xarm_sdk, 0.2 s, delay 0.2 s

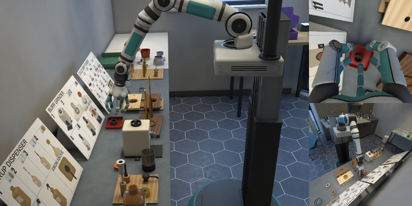R 690 3 74, 23 0 -97, -79 58 -19, 55, tips 0 -36 146, 33 -11 146, 21 28 147, -21 29 147, -33 -11 147. Base. Camera 213 1561 864, 15 -89 -43, -99 -14 -4
arm.set_servo_cartesian([689.9, 2.7, 74.4, -169.2, 7.6, -125.0])
arm.set_gripper_position(294)
arm.move_thumb(0.0, -35.6, 146.4)
arm.move_index(33.4, -10.6, 146.2)
arm.move_middle(20.9, 28.3, 146.6)
arm.move_ring(-20.6, 28.7, 146.7)
arm.move_little(-33.4, -10.6, 146.5)
base.move(0.0, 0.0, 0.0)

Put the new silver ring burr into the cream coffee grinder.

arm.set_servo_cartesian([678.3, -67.4, 87.2, -157.5, 15.5, -129.3])
arm.set_gripper_position(295)
arm.move_thumb(0.0, -35.7, 146.4)
arm.move_index(33.6, -10.6, 146.2)
arm.move_middle(21.1, 28.3, 146.6)
arm.move_ring(-20.6, 28.9, 146.7)
arm.move_little(-33.2, -10.6, 146.4)
